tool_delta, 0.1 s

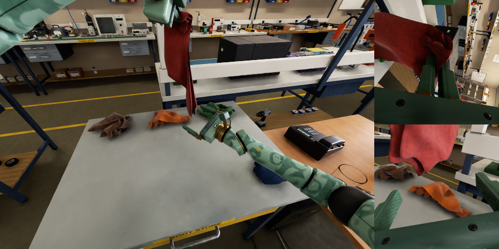R 30 359 474, -74 -2 67, 63 -37 68, 110. L -27 18 467, 19 42 89, 27 -89 36, 7. Base. Head -3 40. Camera 1316, 0 64 76, 100 0 0

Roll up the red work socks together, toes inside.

R500500500 L498501501500501507498 B500500500
